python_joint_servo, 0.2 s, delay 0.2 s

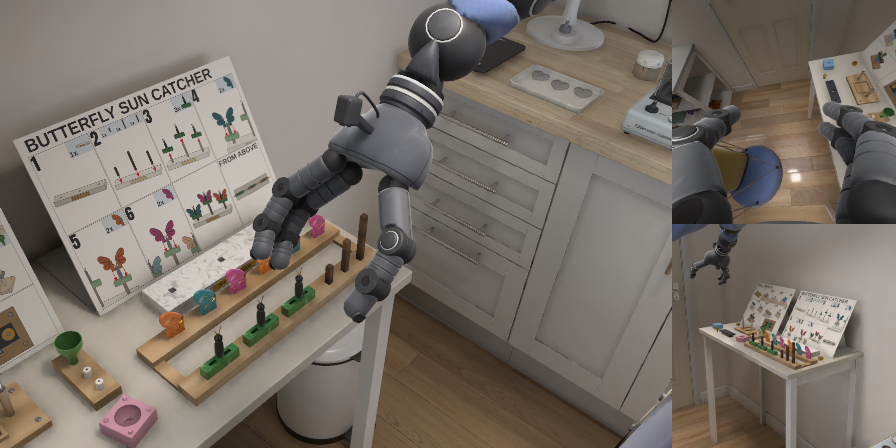R joints 117 26 -104 131 -22 15 -155, 438 225 377, -26 71 -65, 97 17 -20, 108, tips 0 -69 177, 15 61 178, -15 61 178. Torso joints 736. Base. Camera 10 489 844, 65 -43 -63, -52 -85 6
arm.servo_j([2.043, 0.447, -1.815, 2.290, -0.376, 0.255, -2.702])
arm.gripper.move(0.108)
arm.move_thumb(0.000, -0.069, 0.177)
arm.move_index(0.015, 0.061, 0.178)
arm.move_middle(-0.015, 0.061, 0.178)
torso.move(0.736)
base.move(0.000, 0.000, 0.000)

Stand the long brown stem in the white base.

arm.servo_j([2.079, 0.525, -1.915, 2.368, -0.469, 0.017, -2.715])
arm.gripper.move(0.077)
arm.move_thumb(0.000, -0.056, 0.177)
arm.move_index(0.015, 0.042, 0.178)
arm.move_middle(-0.015, 0.042, 0.178)
